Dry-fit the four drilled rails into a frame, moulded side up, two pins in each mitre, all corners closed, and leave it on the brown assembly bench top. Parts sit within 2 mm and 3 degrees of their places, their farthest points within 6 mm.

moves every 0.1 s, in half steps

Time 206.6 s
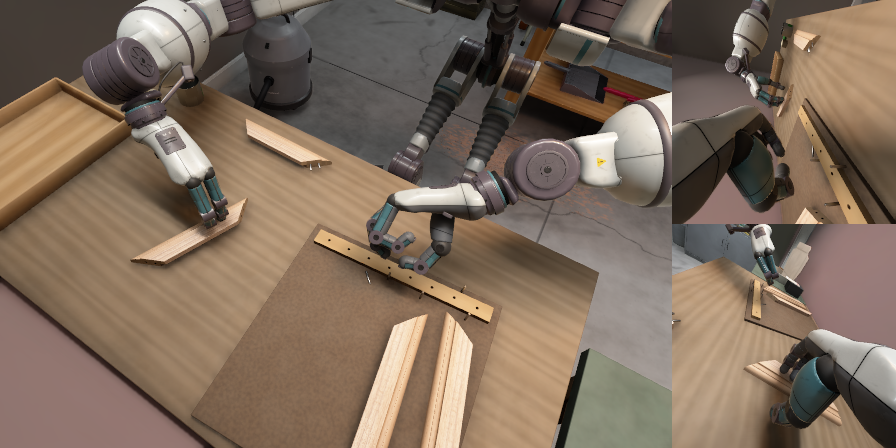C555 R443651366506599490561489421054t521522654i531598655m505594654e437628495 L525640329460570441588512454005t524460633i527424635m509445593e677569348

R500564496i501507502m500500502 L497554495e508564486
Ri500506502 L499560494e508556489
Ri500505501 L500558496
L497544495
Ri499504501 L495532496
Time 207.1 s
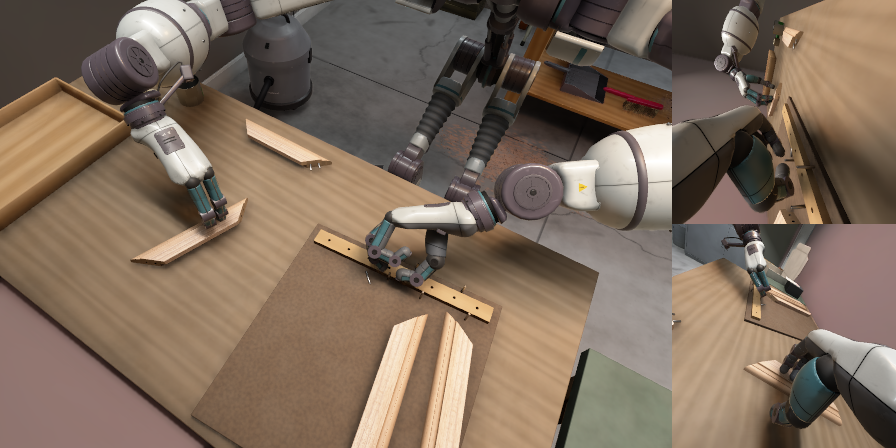C555 R443651365506599491561489421053t521522654i531597655m505594654e437628495 L526651329460570441588512454005t524460633i527424635m509445593e678582345

Ri499504501 L494522494
Ri499503501
Rm501501502
Ri499503501
Ri499502501
hold
Ri498501501m501502502
hold
Ri498500500m502502502
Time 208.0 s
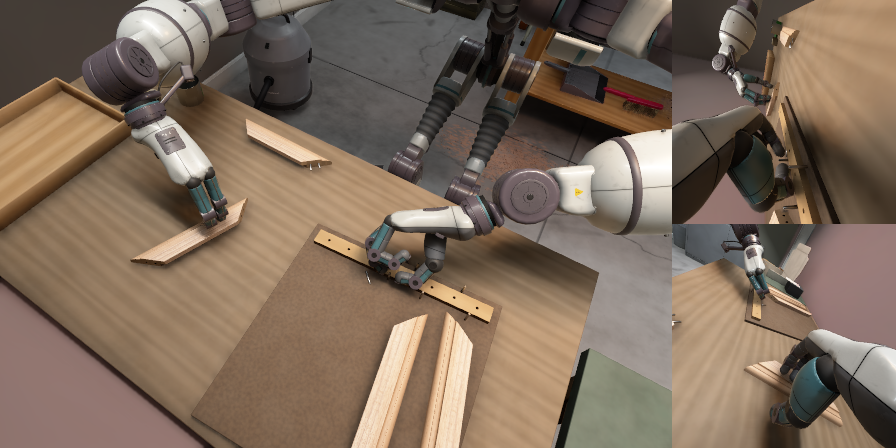C555 R443651366506599491561489421053t521522654i530596655m506593654e437628495 L526653329460570441588512454005t524460633i527424635m509445593e678584345

Lt500497500i500501500
Ri499500500m501503502 Lt500494500i500505500
Ri499499501
Ri499499501 Li500505500
Lt500497500i500505500
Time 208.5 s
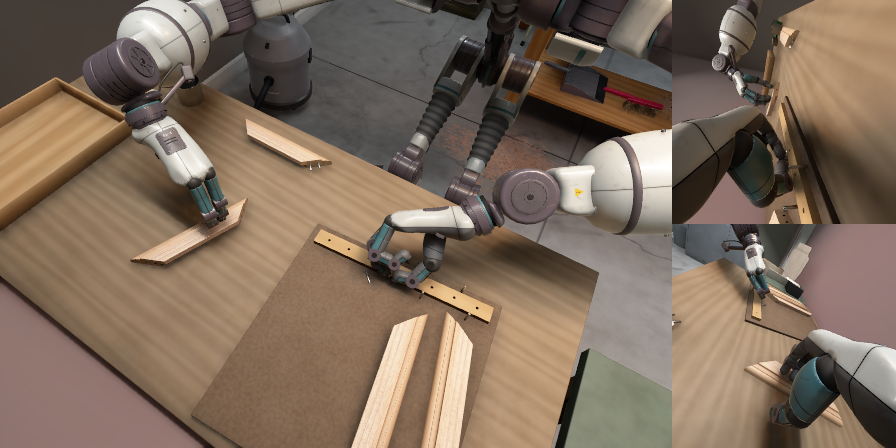C555 R443651365506599491561489422052t521522654i530596654m507593654e437628495 L526653329460570441588512454000t524454633i527430635m509445593e678584345

Ri499498501m500504503 Li500505500
Lt500497500i500504500
Ri499497501 Lt500497500i500503500
Lt500496500
Rm500505503 Lt500499499i500502499m500500499
Rm499505503 Lt501497498i501505497m500500496
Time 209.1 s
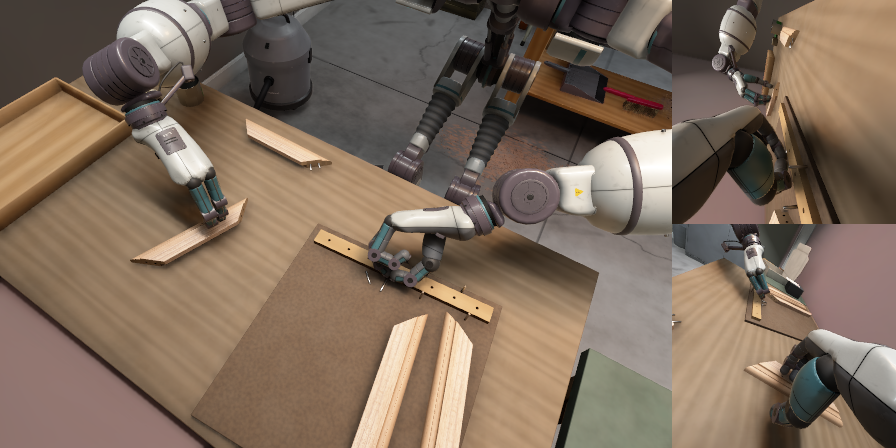C555 R444651365506599491561489422052t521522654i530596655m506593654e437628495 L526653329460570441588512454000t524451633i528434636m509445593e678584345

Ri499496501m499506503 Lm500501496
Ri500496501 Li501504498m500500496
Ri500496500 Lt500499499i500502499m500500496
L493504495m500500496
Ri500495500 L493500495i500501499
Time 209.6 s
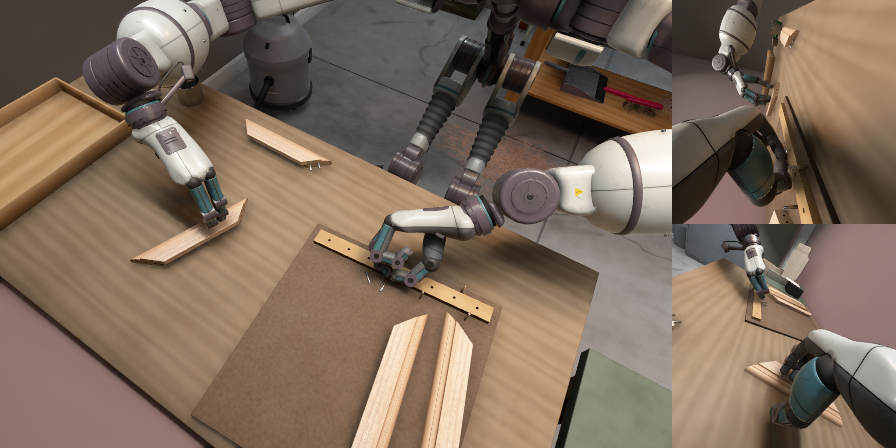C555 R444651365506599491561489422052t521522654i529596655m506593654e437628495 L526653329460570441588512454000t524452633i528435635m509445586e678584345

Ri500495500m499507503 L494492494
L494486494
Rm499508503 L494478494
Ri500494500 L493474495
Rm499509503 L492474493
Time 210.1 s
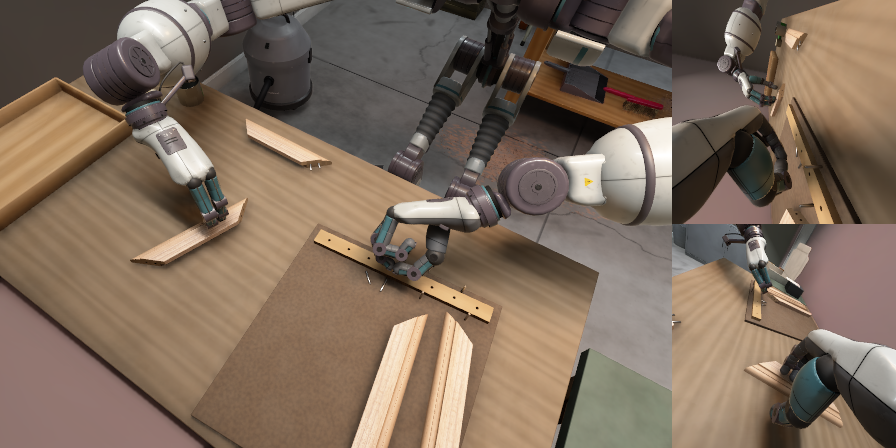C555 R444651365506599491561489421052t521522654i529595655m506593654e437628495 L526647330460570441588512454000t524451632i528435635m509446585e678579346

Ri501494500 L492480493
L493492492
Ri501493500m499510503
Lt500499500
hold
Ri501492500
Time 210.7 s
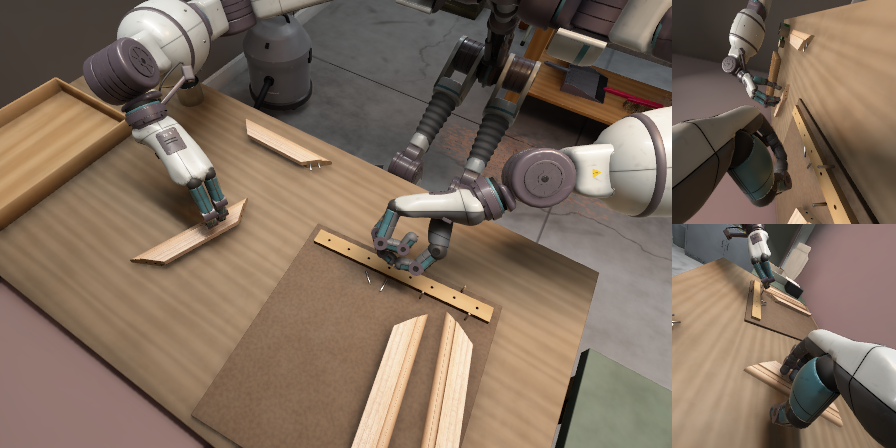C555 R444651365506599491561489421052t521522654i530596655m506594654e437628495 L526643329460570441588512454000t524452633i528435635m509446585e678576347

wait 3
Ri500492500
Rm498506503 L493508495
Rm498505503
Ri500491500
Ri500491499
Rm499505502
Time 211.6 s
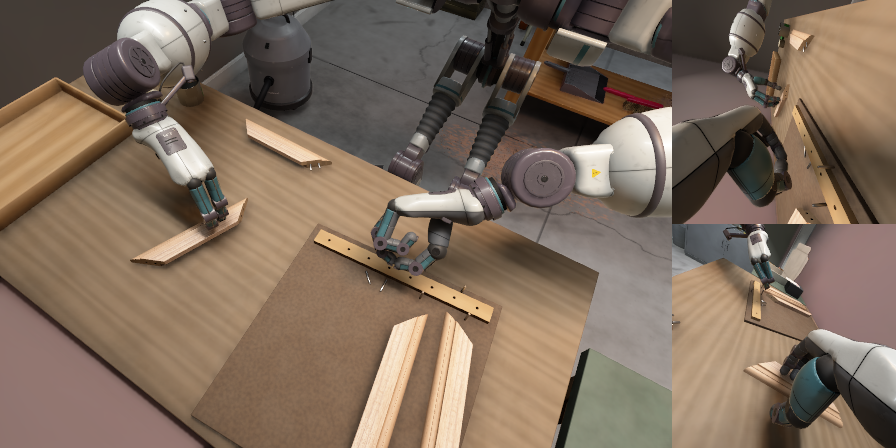C555 R444651365506599491561489421053t521522654i530594655m505596655e437628495 L526643329460570441588512454000t524452633i528435635m509446585e678576347

Rm499505502 L492508493504498498500
Rm499505503 L487508493509496495500t500501500i500498500m500500502
Rm499505503 L482508492517492489500t500505500i499493500m500500503e470470498
L475510488525486484500t500507500i499490500e459472495
Rm500504503 L470514487534482479500t500506500m499500506e447486490
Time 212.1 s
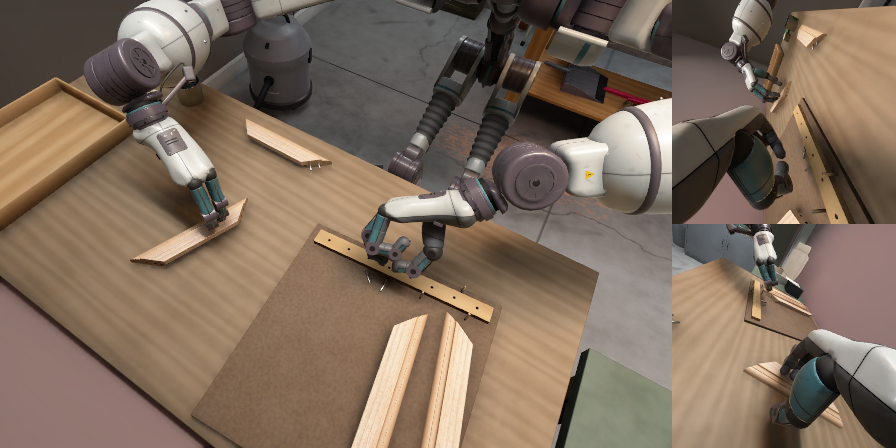C555 R444651365506599491561489421052t521522654i530594654m505595654e437628495 L524644329470580449592511463000t524457633i527427635m509446588e673571346

L467520486541480475500e437488489
L466522484547478474500e431486490
Ri500492500 L471524489549476478500
L477530492548476480500
L484532493543478483500
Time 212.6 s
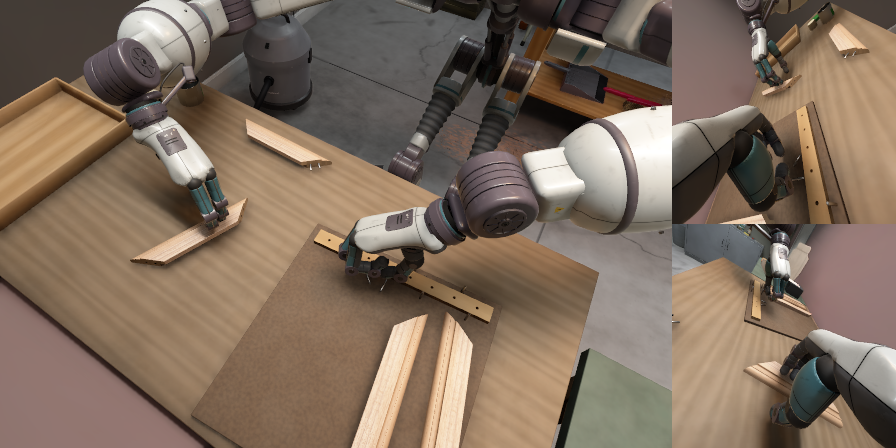C555 R444651365506599490561489421053t521522654i530594654m506595654e437628495 L519650329495599484599503485004t524459633i527424635m508446592e657571343

Ri500492500 L486528492534482488500
L490522494526488493500e484514495
Rm499503503 L492516493516492496500
L492510493508496498500
L493510495
